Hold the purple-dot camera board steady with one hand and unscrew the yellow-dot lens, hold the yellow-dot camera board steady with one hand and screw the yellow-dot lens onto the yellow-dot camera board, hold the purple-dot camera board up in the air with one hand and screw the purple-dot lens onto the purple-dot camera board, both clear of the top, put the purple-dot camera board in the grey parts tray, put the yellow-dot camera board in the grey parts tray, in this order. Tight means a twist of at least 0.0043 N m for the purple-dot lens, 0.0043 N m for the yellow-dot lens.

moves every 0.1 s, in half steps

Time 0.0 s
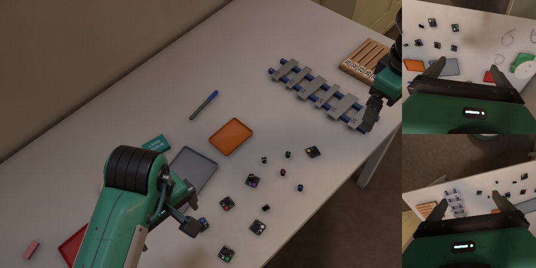C555 R576657360500600500422500437110e668616355 L464665308500600500422500437110e445624218

R500498497 L500498497500500500460
L503500500500494503460
L507504504500484506460
L515512510499466510464
R501498499 L521518516500448516500
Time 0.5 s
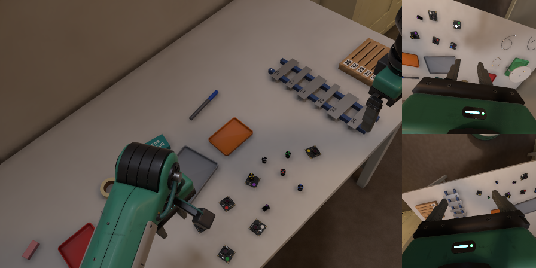C555 R576657360500600500422500437110e668616355 L466667310495600499435496425042e446623220

L525524523503436521500
L530526527507430522500
L530528527511426523500
L530528527513424525500
L530528527517426526500
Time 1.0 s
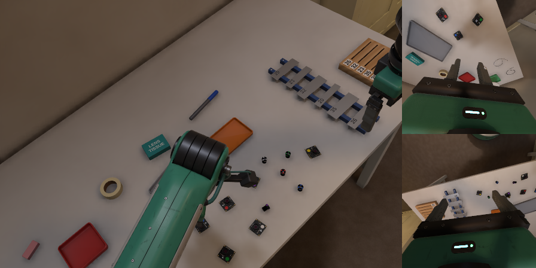C555 R576657361500600500422500437110e668616355 L474675317475597496495495400042e452622231

L530528527523428526500
L530528527528430525500
L530528527531430525500
L531526528535432523500
L531526528538434523500
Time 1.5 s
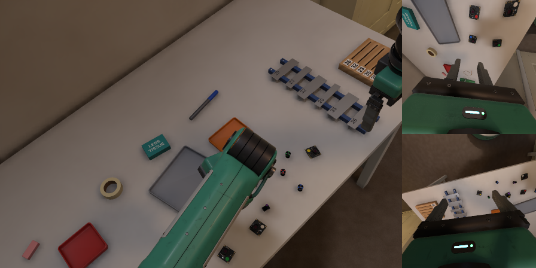C555 R576657361500600500422500437110e668616355 L482682325455589499553526419042e459624244

L532528531544436523500
R500498497500500500460 L532526531548440521500
R493498496500508500460 L532526531551442518500
R480498496500518500460 L533526529555444517500
R461498495500536500460 L532526531559446515500
